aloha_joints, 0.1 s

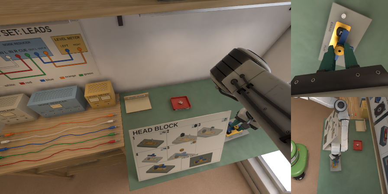R joints 11 79 123 77 -86 -56 -36, 641 -368 69, 0 0 -100, 83 56 0, 25. Torso joints 588. Base. Camera 514 178 680, 58 -14 -80, -24 -97 0
[0.191, 1.387, 2.146, 1.343, -1.499, -0.978, -0.630, 0.26, 0.588, 0.000, 0.000, 0.000]

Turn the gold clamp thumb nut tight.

[0.197, 1.400, 2.158, 1.347, -1.512, -0.968, -0.164, 0.19, 0.585, 0.000, 0.000, 0.000]
